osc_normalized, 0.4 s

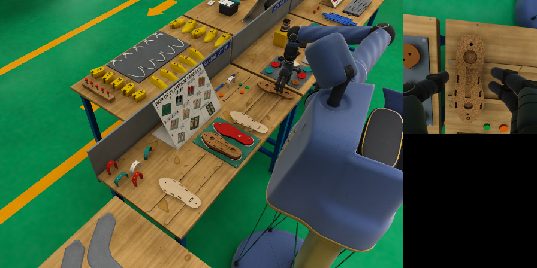R 365 -792 72, 0 0 -100, 14 99 0, 77, tips 0 -51 176, 15 49 178, -15 49 178. Base. Camera 52 930 1484, 30 -59 -74, -89 -46 0

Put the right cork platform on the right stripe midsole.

[-0.012, -0.011, -0.154, 0.000, 0.000, 0.000, 0.00, 0.000, 0.009, -0.005, 0.000, -0.016, -0.005, 0.000, -0.014, 0.000, 0.000, 0.000, 0.000]
